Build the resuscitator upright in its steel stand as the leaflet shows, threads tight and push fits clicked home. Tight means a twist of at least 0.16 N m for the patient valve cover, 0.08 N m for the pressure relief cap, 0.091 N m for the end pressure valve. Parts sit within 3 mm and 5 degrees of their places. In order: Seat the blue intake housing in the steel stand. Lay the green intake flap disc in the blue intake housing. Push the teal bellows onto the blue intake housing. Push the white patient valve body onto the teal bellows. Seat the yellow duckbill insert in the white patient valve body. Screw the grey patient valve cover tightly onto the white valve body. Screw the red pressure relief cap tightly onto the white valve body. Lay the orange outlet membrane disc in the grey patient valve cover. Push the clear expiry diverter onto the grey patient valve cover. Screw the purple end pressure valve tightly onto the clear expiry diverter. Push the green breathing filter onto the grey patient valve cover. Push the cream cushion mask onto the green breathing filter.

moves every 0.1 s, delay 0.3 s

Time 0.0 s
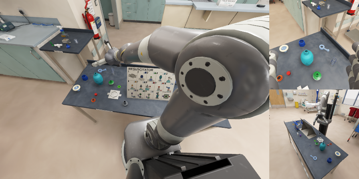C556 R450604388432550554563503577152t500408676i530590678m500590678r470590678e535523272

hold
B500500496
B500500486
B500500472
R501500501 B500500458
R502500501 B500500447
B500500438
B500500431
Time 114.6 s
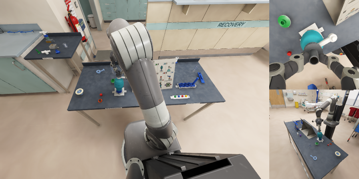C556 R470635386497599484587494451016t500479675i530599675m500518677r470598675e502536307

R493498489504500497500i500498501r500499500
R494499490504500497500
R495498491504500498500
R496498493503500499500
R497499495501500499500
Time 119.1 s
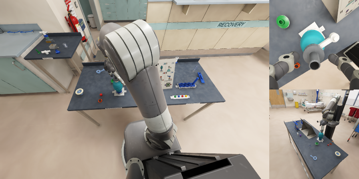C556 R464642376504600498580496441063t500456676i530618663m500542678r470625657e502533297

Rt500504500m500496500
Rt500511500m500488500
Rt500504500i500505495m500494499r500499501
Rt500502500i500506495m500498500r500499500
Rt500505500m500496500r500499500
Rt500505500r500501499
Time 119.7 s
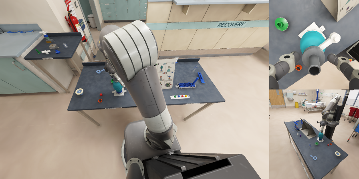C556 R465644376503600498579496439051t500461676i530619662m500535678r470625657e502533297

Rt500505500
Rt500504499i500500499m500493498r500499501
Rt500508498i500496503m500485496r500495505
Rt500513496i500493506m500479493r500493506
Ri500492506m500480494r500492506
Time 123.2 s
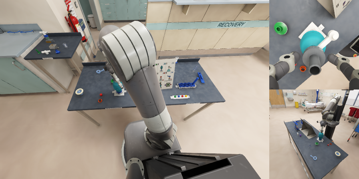C556 R464644376503600498570496429060t500457676i530618663m500540678r470620661e501533297

R500499499
R500492499
R500484500
R501477500
R501473500t500504500m500496500
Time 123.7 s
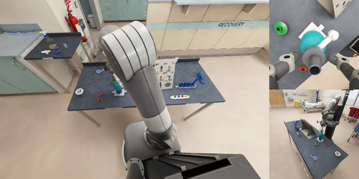C556 R464643376503600498570496429060t500457676i530624658m500540678r470625657e501533296

R502471498t500505500m500495500
R503472494m500495500
R501477482500499500500t500505500m500495500
R496486471500498500500t500505500m500495500
R485507471500497500500m500496500
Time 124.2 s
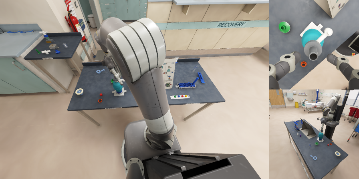C556 R465629376503600498570497429054t500460676i530624657m500537678r470625657e507530292

R475528480499496499500t500503500m500494499r500499501
R469539489499495499500t500512497i500496503m500481494r500496504
R468541492499494500500t500504500i500499500m500494499r500499501
R470540494499493500500t500499501i500502499m500505502r500501499
R469541497500493500500m500511503
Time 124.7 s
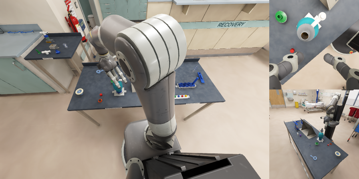C556 R457632363503600498574496433040t500466676i530624658m500529677r470625657e506529289

R468541499500493501500
R468540499500493501500
R468539502500494501500
R467538504500494501500
R468536507500495501500
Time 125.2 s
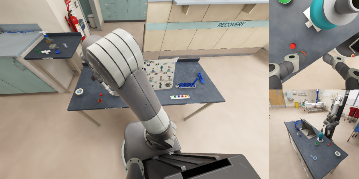C556 R442653361505600497581495442039t500467676i530625657m500530678r470623659e492537294

R471532510501497501500
R477523510
R484514509
R492506506500500501500
hold
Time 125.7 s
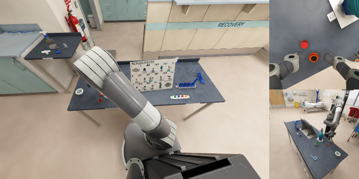C556 R425673363505600497587494450041t500467676i530625657m500531678r470623659e475551302

hold
hold
hold
R500508501
R501516500
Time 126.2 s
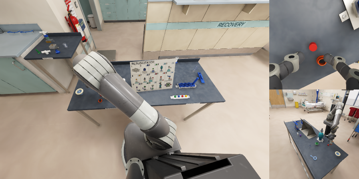C556 R420677366504600497587495451041t500467676i530625657m500531678r470623659e472555305

R501523500500500499500
R501526500t500505500m500496500
R500523500t500512500m500489500
R500516500m500489500
R500508500t500503499i500499501m500497499
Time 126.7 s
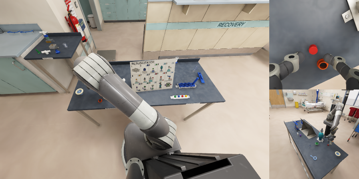C556 R420685366505600497587494451041t500467676i530625657m500531678r470623659e469560307

Rt500508498i500495504m500490497r500499501
R501500500t500512496i500493506m500483494r500495504
Rt500515495i500492506m500479493r500492507
Ri500492506r500492507
Ri500492506m500480492r500492506
